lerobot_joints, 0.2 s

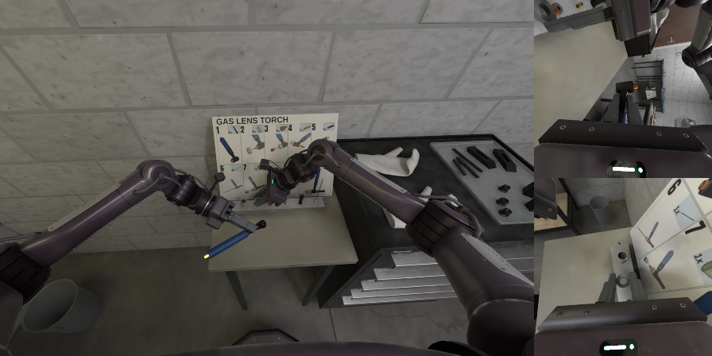R joints 54 27 -61 74 -64 -4 -144, 555 3 62, 8 62 -78, 100 -10 2, 24. L joints 48 42 -60 91 -69 30 -84, 414 25 126, -32 -83 -46, -37 -33 87, 13. Torso joints 803. Base. Camera 136 -3 652, 66 -4 -75, -5 -100 0
{"right_j1.pos": 54.1, "right_j2.pos": 26.7, "right_j3.pos": -60.9, "right_j4.pos": 74.5, "right_j5.pos": -63.8, "right_j6.pos": -4.4, "right_j7.pos": -144.5, "right_grip.pos": 22, "left_j1.pos": 48.1, "left_j2.pos": 42.2, "left_j3.pos": -59.7, "left_j4.pos": 91.2, "left_j5.pos": -69.4, "left_j6.pos": 30.0, "left_j7.pos": -83.6, "left_grip.pos": 11, "t1.pos": 803.4, "forward.pos": 0.0, "left.pos": 0.0, "turn_left.pos": 0.0}

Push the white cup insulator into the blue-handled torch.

{"right_j1.pos": 51.0, "right_j2.pos": 35.6, "right_j3.pos": -58.0, "right_j4.pos": 86.7, "right_j5.pos": -63.9, "right_j6.pos": 2.0, "right_j7.pos": -150.8, "right_grip.pos": 0, "left_j1.pos": 48.1, "left_j2.pos": 42.3, "left_j3.pos": -59.6, "left_j4.pos": 91.4, "left_j5.pos": -69.5, "left_j6.pos": 30.0, "left_j7.pos": -83.5, "left_grip.pos": 0, "t1.pos": 803.4, "forward.pos": 0.0, "left.pos": 0.0, "turn_left.pos": 0.0}
